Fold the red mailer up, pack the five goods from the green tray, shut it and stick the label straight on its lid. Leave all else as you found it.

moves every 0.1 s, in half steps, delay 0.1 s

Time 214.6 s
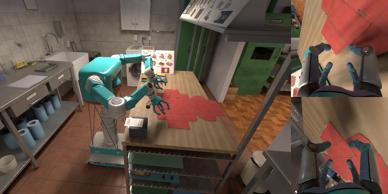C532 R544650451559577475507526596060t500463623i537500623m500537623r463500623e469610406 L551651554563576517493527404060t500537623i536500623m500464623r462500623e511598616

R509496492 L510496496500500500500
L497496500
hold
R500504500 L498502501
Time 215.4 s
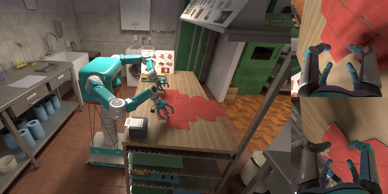C532 R550656447560576476506526596060t500463623i537500623m500537623r463500623e469613407 L557657552562576517494526404060t500537623i536500623m500464623r463500623e512602613

R499514508 L498514491
R499504514 L498506486
R502502517 L500504482r495500501
R500500518i504500501 L498502483r493500502
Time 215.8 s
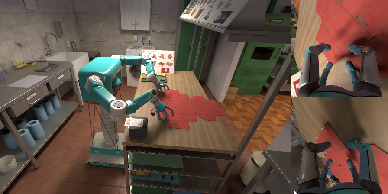C532 R551661448560576476506526596060t500463623i534500623m500537623r463500623e470616408 L557661550563576517495526404060t500537623i536500623m500464623r468500622e512604610

R498500513i505500501 L497502487r492500502
Ri505500501 L496502490r491500502
Ri506500501 Lr491500502
Lr490500502
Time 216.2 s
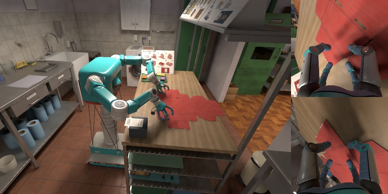C532 R551661450560576475506527596060t500463623i534500623m500537623r463500623e471616409 L557660548563576518495527404060t500537623i536500623m500464623r467500623e512604609

R496502511i507500501 L493504492r489500502
R483502517 L482504500r488500502
R466504524i508500501 L465504509497502500500
R452504531503502500500i509500501 L455504515r486500501
R445504534i510500501 L450504519r485500501
